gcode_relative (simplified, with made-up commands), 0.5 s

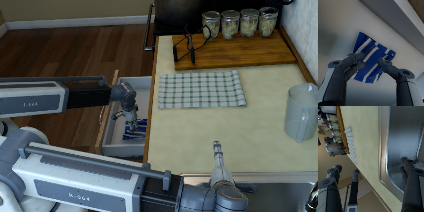R 465 -411 983, 60 60 -53, -37 -37 -85, 126, tips 0 -76 145, 12 73 147, -12 74 146. L 618 212 679, 14 23 -96, 28 92 26, 25, tips 0 22 146, 12 -21 147, -12 -21 147. Camera -27 -782 1693, 50 61 -61, 73 -67 -7

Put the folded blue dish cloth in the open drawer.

T2 G91 G1 X-16.5 Y-3.8 Z-4.6 A6.4 B1.1 C-22.8 S26.2
